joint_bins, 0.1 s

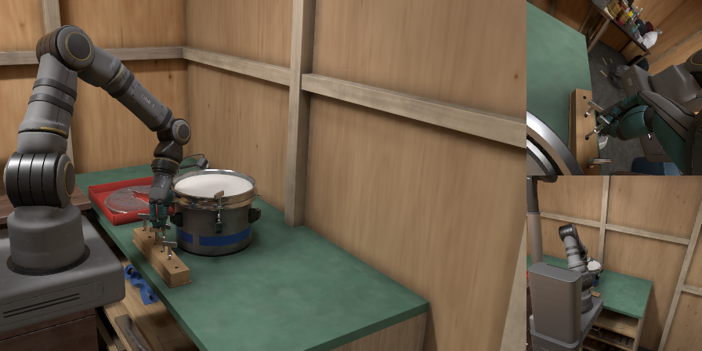R joints -62 30 -41 115 7 75 152, 323 86 113, 1 5 -100, -73 -68 -4, 1, tips 13 33 105, 20 47 105, 6 47 106. Torso joints 568. Base. Camera -92 -998 618, 51 80 -32, 85 -53 2

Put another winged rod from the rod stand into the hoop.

121 117 127 123 117 138 128 2 128 128 128 128 128 128 128 128 128 128 128 128 128
